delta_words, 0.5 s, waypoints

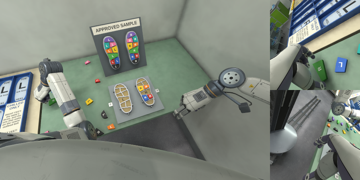R 239 519 209, -1 100 0, -94 -1 -33, 86, tips 15 -4 124, 24 98 126, 6 98 126, -10 40 66, -22 39 60. L -470 591 324, 0 100 0, 87 0 50, 48, tips 15 -3 124, 15 -89 126, 6 -44 74, -10 -40 66, -22 -39 59. Base. Head 10 57. Camera 625, 0 84 54, 100 0 0

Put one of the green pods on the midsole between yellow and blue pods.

R right 0 open 1t500500500i500500500m500501500r500500500l500500500 L down 19 tipaway 0 close 19t499487500i501512500m500500500r500500499l501500500 B500500500
